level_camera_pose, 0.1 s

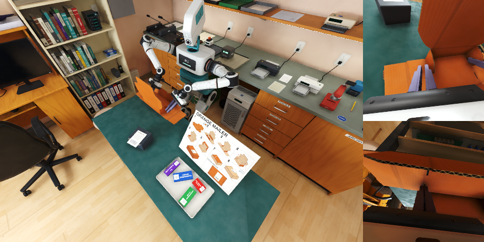R -316 900 1029, -49 73 -48, 69 0 -72, 2. L -127 877 849, -64 76 -15, -57 -34 75, 10. Base. Camera 920, -1 77 64, 100 2 0
R421725507451573452569500428002 L468719462436576485443466575010 B500500500

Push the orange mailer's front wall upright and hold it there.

R421727507452574454569500428000 L473720468437576483442468575019
